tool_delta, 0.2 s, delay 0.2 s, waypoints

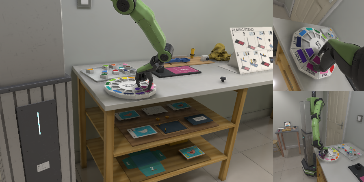R 63 448 1169, 6 99 13, -83 -2 55, 27, tips 15 17 124, 15 76 126, 7 43 67, -10 42 59. Base. Camera 488, 2 38 93, 100 -6 0

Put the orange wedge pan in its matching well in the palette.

R496501487500501500501t500501500i500501500m500500506r500499506 B500500500
